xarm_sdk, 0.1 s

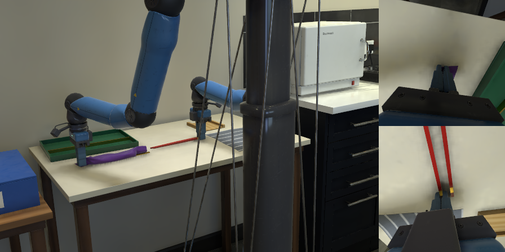R 437 -227 15, 0 0 -100, 99 -14 0, 6. L 513 304 17, 0 0 -100, 98 -21 0, 6. Base. Camera -956 1025 568, 73 -63 -26, -66 -75 -4
right.set_servo_cartesian([437.2, -226.7, 14.6, 179.9, 0.2, 81.8])
right.set_gripper_position(53)
left.set_servo_cartesian([513.0, 303.8, 17.0, -180.0, -0.2, 77.7])
left.set_gripper_position(50)
base.move(0.0, 0.0, 0.0)

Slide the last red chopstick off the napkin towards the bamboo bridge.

right.set_servo_cartesian([437.5, -226.7, 13.3, 180.4, 0.1, 82.3])
right.set_gripper_position(0)
left.set_servo_cartesian([513.1, 303.9, 17.8, -180.0, -0.2, 77.7])
left.set_gripper_position(0)
base.move(-0.1, -0.1, 0.0)
